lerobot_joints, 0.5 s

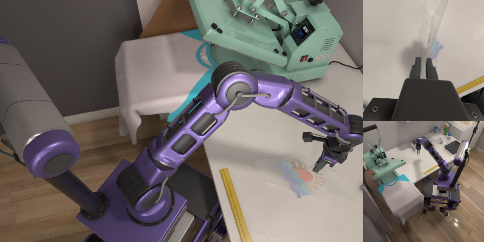R joints 20 47 -39 86 32 59 19, 419 -401 139, 0 0 -100, -100 -7 0, 10. Torso joints 68. Camera -109 -265 1033, 42 33 -85, 55 -83 -6
{"j1.pos": 19.6, "j2.pos": 46.9, "j3.pos": -39.4, "j4.pos": 85.5, "j5.pos": 32.5, "j6.pos": 59.3, "j7.pos": 19.2, "grip.pos": 12, "t1.pos": 67.8}

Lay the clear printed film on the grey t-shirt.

{"j1.pos": 19.6, "j2.pos": 46.8, "j3.pos": -39.5, "j4.pos": 85.4, "j5.pos": 32.2, "j6.pos": 59.8, "j7.pos": 19.3, "grip.pos": 12, "t1.pos": 67.7}
